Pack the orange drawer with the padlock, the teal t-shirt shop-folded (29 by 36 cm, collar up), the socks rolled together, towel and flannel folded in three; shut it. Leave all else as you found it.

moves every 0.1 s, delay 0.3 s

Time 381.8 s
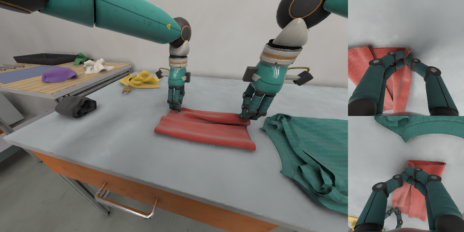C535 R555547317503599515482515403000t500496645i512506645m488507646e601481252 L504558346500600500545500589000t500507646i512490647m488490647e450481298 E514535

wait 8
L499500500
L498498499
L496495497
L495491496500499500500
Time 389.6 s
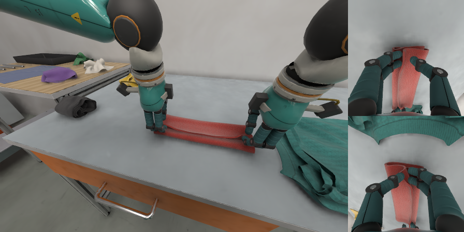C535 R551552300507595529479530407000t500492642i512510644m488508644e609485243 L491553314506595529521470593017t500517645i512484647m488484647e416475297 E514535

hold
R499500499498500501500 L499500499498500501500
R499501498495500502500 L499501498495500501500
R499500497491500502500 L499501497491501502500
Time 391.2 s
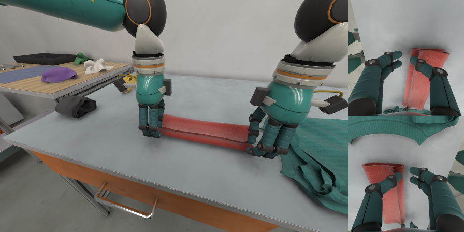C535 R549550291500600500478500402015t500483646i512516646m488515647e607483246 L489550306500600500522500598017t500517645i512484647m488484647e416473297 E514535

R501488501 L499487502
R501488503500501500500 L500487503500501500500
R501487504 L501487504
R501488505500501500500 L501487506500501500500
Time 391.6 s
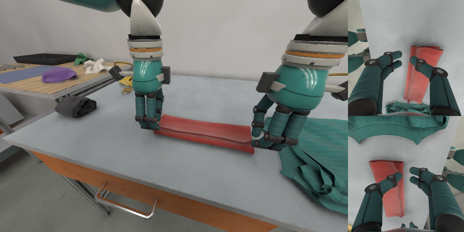C535 R549543291500600500477500403015t500483646i512516646m488515647e608480246 L488543306500600500523500597017t500517645i512484647m488484647e415468297 E514535

R501489506 L500488507500501500500
R501489506500501500500 L501489508500501500500
R502488507 L502488508
R502489508500501500500 L502489509500501500500
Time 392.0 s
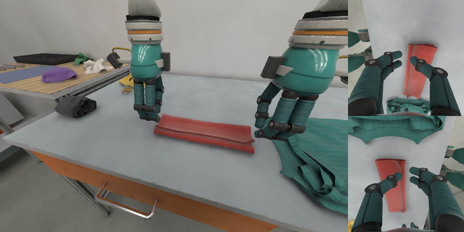C535 R549538293499600500476500403015t500483646i512516646m488515647e608477247 L489538308500600500524500597017t500517645i512484647m488484647e415465298 E514535

R502491507 L501490508
R501493506 L501493506
R501495505500501500500 L501495505500501500500
L501498503
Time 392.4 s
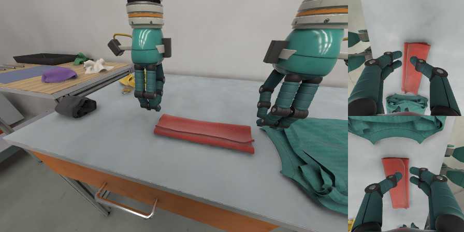C535 R550533296499600500475500403015t500483646i512516646m488515647e607474248 L489533312500600500526500597017t500517645i512484647m488484647e416463298 E514535

hold
hold
R500496503t500496500i500504500m500504500 L499495504500498500500t500504500i500496500m500496500
R500491506 L497490509500497500500
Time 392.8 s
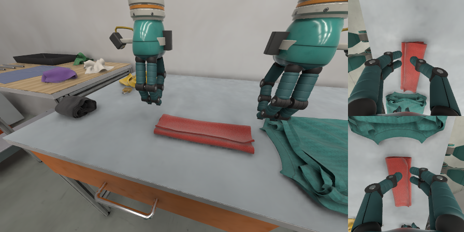C535 R550531297499600500474500404015t500483646i512516646m488515647e607474249 L490532314500600500527500596017t500517645i512484647m488484647e417462298 E514535

R500485510m500504500 L496485515500496500500
R500481513 L495481520500495500500
R500477516500499499500 L495478523500493500500
R500476517 L494476524500493500500
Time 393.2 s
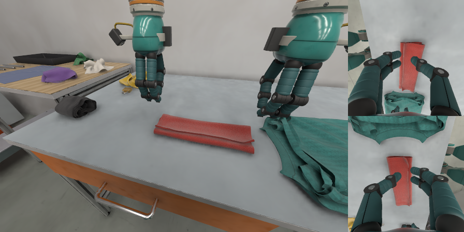C535 R550528300499600500474500404022t500480646i512519646m488519647e606472250 L489528317500600500523500597023t500521645i512480647m488480647e416461298 E514535

R499475517 L494475524500493500500
R500475516 L494476525500493500500
R500475516 L495476525500493500500
R499476517e488483508 L495476525500493500500
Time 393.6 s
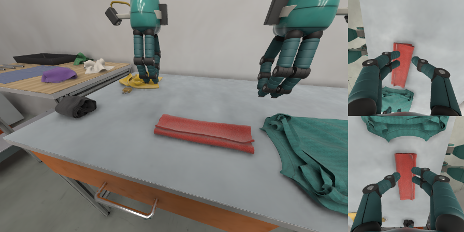C535 R550519306500600500474500403023t500479646i512519646m488520647e601466254 L486519327500600500514500599024t500521645i512480647m488480647e417456298 E514535

R499477516 L494477523500493500500
R500479514 L494479521500494500500
R500484511 L496484516501495500500
R500489508 L498489511501497500500
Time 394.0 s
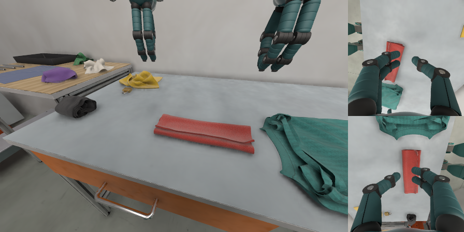C535 R550507314500600500474500403023t500479646i512519646m488520647e596460257 L484507339500600499501501600024t500521645i512480647m488480647e420452298 E514535

R500495504 L499494506
R500498501
hold
hold
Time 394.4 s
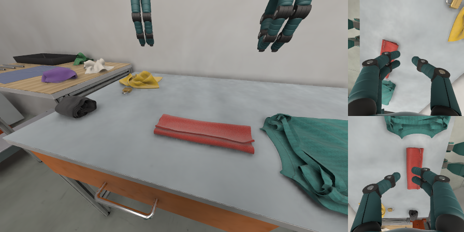C535 R550502318500600500474500403023t500479646i512519646m488520647e593457259 L482501344500600500496500600024t500521645i512480647m488480647e423450298 E514535

B501500499
B510499493
B524498483
B539496473
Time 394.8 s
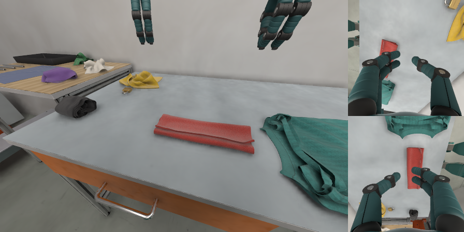C535 R550501318500600500474500403023t500479646i512519646m488520647e593457259 L482501344500600500496500600024t500521645i512480647m488480647e423450298 E514535

B547495468
B546496469
B536497475
B520498486
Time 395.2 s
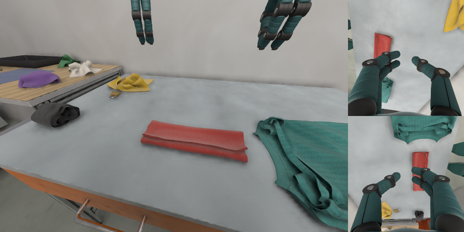C536 R550502318500600500474500403023t500479646i512520646m488520647e593457259 L482502344500600500496500600024t500521645i512480647m488480647e423450298 E514535

hold
hold
hold
hold
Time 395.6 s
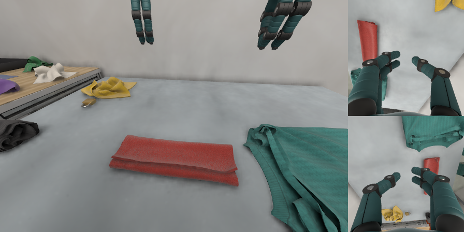C536 R550501318500600500474500403023t500479646i512520646m488520647e593457258 L482501344500600500496500600024t500521645i512480647m488480647e422449298 E514535

hold
hold
hold
hold
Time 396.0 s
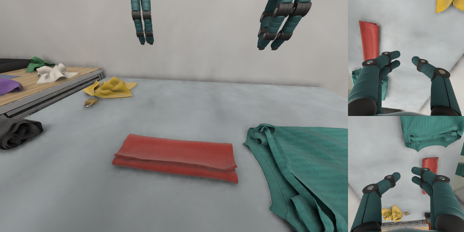C536 R550502318500600500474500403023t500479646i512520646m488520647e593457259 L482502344500600500496500600024t500521645i512480647m488480647e423450298 E514535

hold
hold
R500505500e501507502 L500505501
R500514500498500500500e503523508 L500515501498500500500e498515508
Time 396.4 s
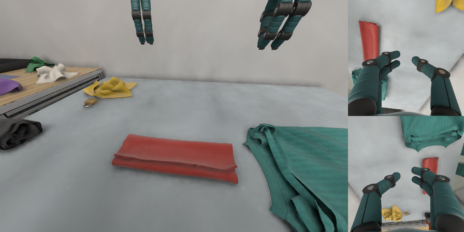C535 R550501318500600500474500403023t500479646i512520646m488520647e593457259 L482501344500600500496500600024t500521645i512480647m488480647e423450298 E514535

R500525501e506538514 L500525501e495527514
R501530501498500501500e509545515 L500530501499500501500e492534516
R501526501e509542512 L500525500e492532514
R500520500e507535511 L500519499e493528511
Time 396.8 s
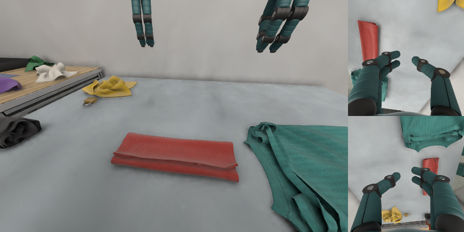C535 R550504318500600498474498403023t500479646i512520646m488520647e595462262 L482504345500600498496502600024t500521645i512480647m488480647e422452302 E514535

R500516499501500499500e505532510 L499516499e494527510
R500515499e504531509 L499515500e495527509
R500517500e503530508 L500516500501500500500e496528508
R500515500501500500500e502528507 L500515500e497527507
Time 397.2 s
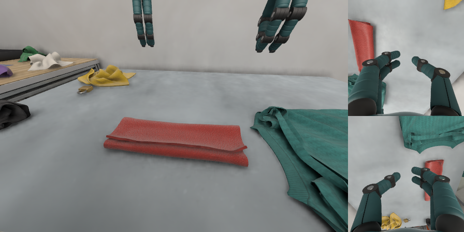C535 R551502319500600498474498403023t500479646i512520646m488520647e598466268 L483502345500600498496502600024t500521645i512480647m488480647e419453308 E514535

R500513499e502525507 L500513500501500500500e498525506
R500509499501500499500e501521507 L500508500e499523506
R500502500 L500502499501500500500e501516504
R500497500501500500500 L500497499
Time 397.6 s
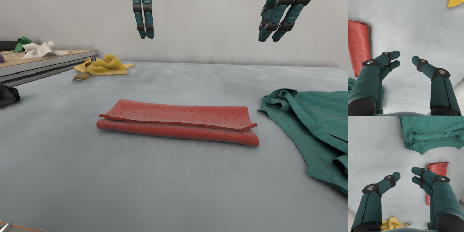C535 R551497320500600499474499403023t500479646i512520646m488520647e600467273 L483497347500600500496500600024t500521645i512480647m488480647e418453312 E514535

R500499500
hold
L500503501
hold
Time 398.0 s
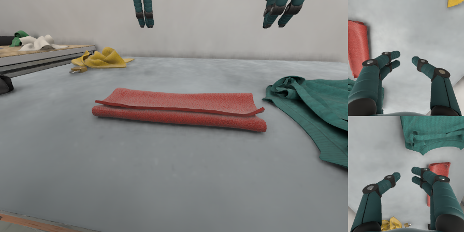C535 R551493321500600501474501403023t500479646i512520646m488520647e600466275 L483492347500600501496499600024t500521645i512480647m488480647e418453314 E514535

E510489
E526471
E537459
E532464
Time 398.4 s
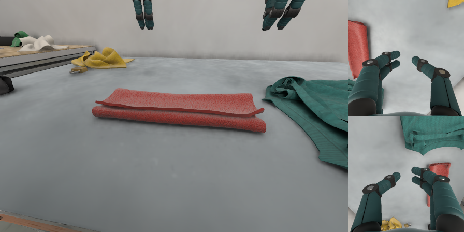C534 R553494320500600501472501404023t500479646i512520646m488520647e601466272 L486494347500600500498500600024t500521645i512480647m488480647e420453315 E515534

hold
hold
hold
hold
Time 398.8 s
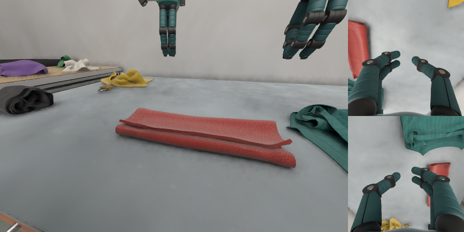C526 R565498311500600500461501408023t500479646i512520646m488520647e606470258 L501497347500600500511500599024t500521645i512480647m488480647e432457324 E523526

hold
R500500500
hold
L497500503500498500500
L493500507500496500500e493491498
L487500513500493500500e489491497
L481500518500489499500e487496497
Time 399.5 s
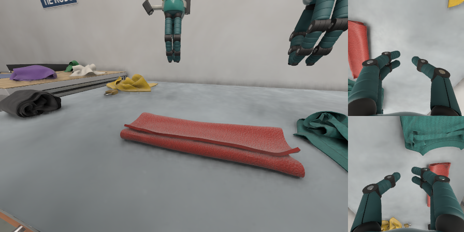C526 R565498311500600500460500408023t500479646i512520646m488520647e607470258 L501498348500600500510500599024t500521645i512480647m488480647e432457324 E523526

L477500522499487500500e488498497
L476500525500486500500
L476499525500486500500
L475499525500486500500
